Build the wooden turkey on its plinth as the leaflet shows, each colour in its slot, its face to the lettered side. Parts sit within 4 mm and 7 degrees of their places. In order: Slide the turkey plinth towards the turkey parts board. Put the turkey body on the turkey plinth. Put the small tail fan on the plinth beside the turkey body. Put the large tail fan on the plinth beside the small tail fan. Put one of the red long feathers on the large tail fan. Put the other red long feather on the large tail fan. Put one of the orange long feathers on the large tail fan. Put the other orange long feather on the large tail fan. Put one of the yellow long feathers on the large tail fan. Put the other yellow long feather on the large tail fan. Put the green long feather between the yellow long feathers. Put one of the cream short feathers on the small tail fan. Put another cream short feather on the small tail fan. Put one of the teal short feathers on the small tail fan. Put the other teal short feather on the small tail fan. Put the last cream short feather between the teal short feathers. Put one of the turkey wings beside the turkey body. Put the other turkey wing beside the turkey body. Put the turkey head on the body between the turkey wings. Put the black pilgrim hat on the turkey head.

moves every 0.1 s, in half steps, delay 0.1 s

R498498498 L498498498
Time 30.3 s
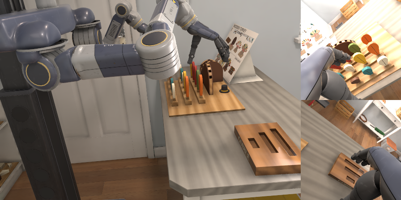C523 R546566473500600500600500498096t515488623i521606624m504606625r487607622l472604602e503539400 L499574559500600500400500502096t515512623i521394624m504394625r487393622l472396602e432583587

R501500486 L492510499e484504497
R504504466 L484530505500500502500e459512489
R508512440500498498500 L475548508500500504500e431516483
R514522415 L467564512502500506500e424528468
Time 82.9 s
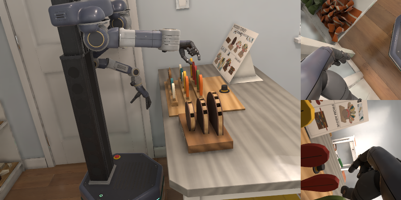C523 R550596582539570441592470526019t515523624i515571625m506544574r490540566l478540559e516556528 L464689666458591506410458512096t515512623i521394624m504394625r487393622l472396602e401596638

hold
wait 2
R498500496
hold
hold
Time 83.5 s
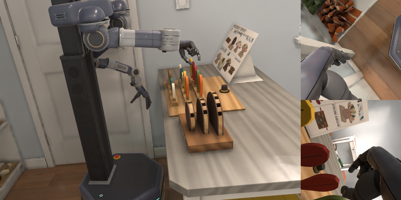C523 R550596582539571441592470526019t515523624i515571625m506544574r490540566l478540559e516556528 L464689666458591506410458512096t515512623i521394624m504394625r487393622l472396602e401596638

R498498498
hold
R498508498500498500500t500505500i500495500
R500524498
R500538496502498500500t500505500i500495500
R498542498502498500500t500504500i500495500
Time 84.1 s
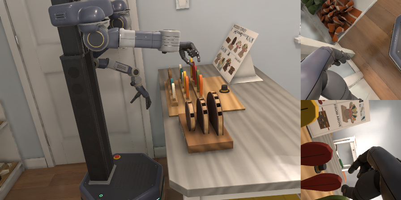C523 R550599581540571441592470527013t515527624i515567625m506544574r490540566l478540559e516558528 L464689666458591506410458512096t515512623i521394624m504394625r487393622l472396602e401596638

R498536498t500504500i500495500
R498522500t500504500i500495500
R498510498t500504500i500495500
Rt500504500i501495500
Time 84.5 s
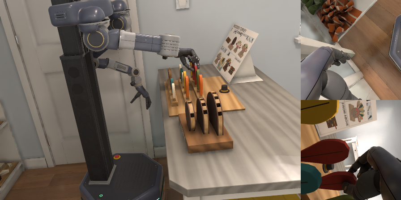C523 R550606581540571442592470527006t515532624i515562626m506544574r490540566l478540559e515562527 L464689666458591506410458512096t515512623i521394624m504394625r487393622l472396602e401596638

Rt500504500i501494500
Rt501503499i501496499
Rt501508497i501491496m500500498r500500498l501500498
Rt502513495i502487494m500500497r500500497
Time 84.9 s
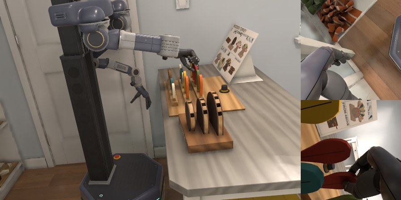C523 R550607581540571442592470527002t515534625i516558626m506544574r490540566l478540559e515562527 L464689666458591506410458512096t515512623i521394624m504394625r487393622l472396602e401596638

R498496500t502514495i502487495m500500497l501500497
R498492500m500500497r500500497
R498482500t502514496m500500497r500500497l500500498e504484500
R498468498m500500497r500500497l500500498
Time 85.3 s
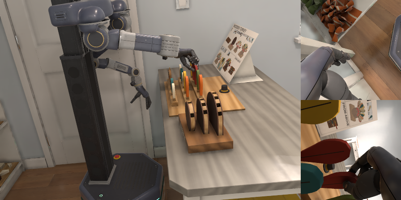C523 R550607581540571442592471527001t515535624i516557625m506544571r490540563l479540556e515562527 L464689666458591506410458512096t515512623i521394624m504394625r487393622l472396602e401596638

R498446496502500500500m500500497r500500497l500500498
R499426492508500501500
R499412482512500501500m500500497r500501497l500501498e506458466
R500406470514500503500e503456456
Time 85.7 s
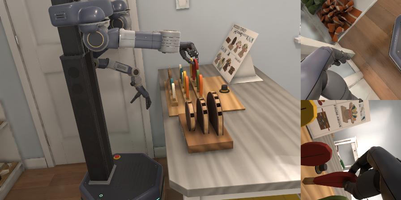C523 R550596581540573444592470527001t515535624i516557625m506544567r491540559l479540554e516557525 L464689666458591506410458512096t515512623i521394624m504394625r487393622l472396602e401596638

R501408454514500503500m500500497l500501498e498462442
R502416438516500501500r499501499e494466423 Le500502500
R502428422516500501500e485478409
R503440410516500503500m500501499r499501499l500501499e473490398 Le498504500
